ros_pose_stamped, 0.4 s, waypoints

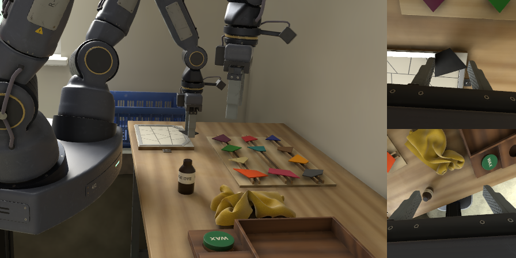R 445 -27 1046, 0 0 -100, 0 -100 0, 110. L 288 412 854, 1 0 -100, 31 -95 1, 58. Base. Camera 500 -893 1244, -15 95 -28, 98 17 7
right_pose: {position: {x: 0.4449, y: -0.0274, z: 1.0459}, orientation: {x: 1.000, y: 0.000, z: -0.001, w: 0.001}}
right_gripper: {position: 0.1100}
left_pose: {position: {x: 0.2881, y: 0.4118, z: 0.8537}, orientation: {x: 0.988, y: 0.157, z: 0.003, w: 0.002}}
left_gripper: {position: 0.0582}
base: {forward: 0.0000, left: 0.0000, turn_left: 0.000}

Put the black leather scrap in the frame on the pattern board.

right_pose: {position: {x: 0.4447, y: -0.0273, z: 1.0460}, orientation: {x: 1.000, y: 0.000, z: 0.000, w: 0.001}}
left_pose: {position: {x: 0.1747, y: 0.4496, z: 0.8514}, orientation: {x: 1.000, y: 0.021, z: 0.000, w: -0.001}}
left_gripper: {position: 0.0560}
base: {forward: 0.0000, left: -0.0003, turn_left: -0.001}
